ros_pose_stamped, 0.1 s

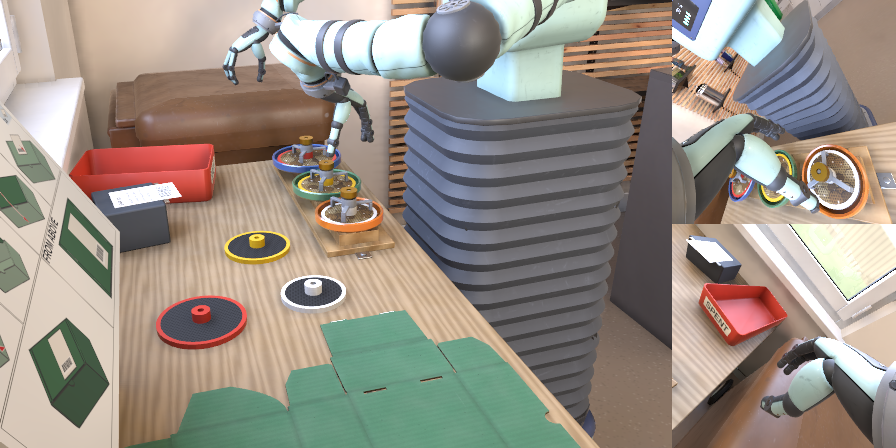R 426 -396 184, 0 0 -100, 100 0 0, 42, tips 13 12 104, 20 67 105, 5 67 105. L 342 94 173, 0 0 -100, 82 57 0, 81, tips 13 10 103, 20 -89 104, 5 -89 105. Base. Camera 671 1127 529, -25 -87 -42, -96 29 -2
right_pose: {position: {x: 0.4265, y: -0.3956, z: 0.1844}, orientation: {x: -0.707, y: -0.707, z: 0.000, w: 0.001}}
right_gripper: {position: 0.0420}
right_thumb: {thumb_x: 0.0128, thumb_y: 0.0121, thumb_z: 0.1042}
right_index: {index_x: 0.0198, index_y: 0.0666, index_z: 0.1051}
right_middle: {middle_x: 0.0052, middle_y: 0.0668, middle_z: 0.1054}
left_pose: {position: {x: 0.3420, y: 0.0938, z: 0.1728}, orientation: {x: -0.466, y: -0.885, z: -0.001, w: 0.003}}
left_gripper: {position: 0.0806}
left_thumb: {thumb_x: 0.0128, thumb_y: 0.0104, thumb_z: 0.1033}
left_index: {index_x: 0.0199, index_y: -0.0889, index_z: 0.1043}
left_middle: {middle_x: 0.0054, middle_y: -0.0895, middle_z: 0.1053}
base: {forward: 0.0000, left: 0.0000, turn_left: 0.000}

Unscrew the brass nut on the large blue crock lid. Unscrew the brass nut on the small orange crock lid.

right_pose: {position: {x: 0.4252, y: -0.3926, z: 0.1860}, orientation: {x: -0.709, y: -0.706, z: 0.000, w: 0.001}}
right_gripper: {position: 0.0422}
right_thumb: {thumb_x: 0.0128, thumb_y: 0.0120, thumb_z: 0.1042}
right_index: {index_x: 0.0198, index_y: 0.0658, index_z: 0.1051}
right_middle: {middle_x: 0.0052, middle_y: 0.0667, middle_z: 0.1056}
left_pose: {position: {x: 0.3418, y: 0.0932, z: 0.1686}, orientation: {x: -0.470, y: -0.883, z: -0.001, w: 0.001}}
left_thumb: {thumb_x: 0.0128, thumb_y: 0.0088, thumb_z: 0.1038}
left_index: {index_x: 0.0199, index_y: -0.0855, index_z: 0.1048}
left_middle: {middle_x: 0.0054, middle_y: -0.0875, middle_z: 0.1053}
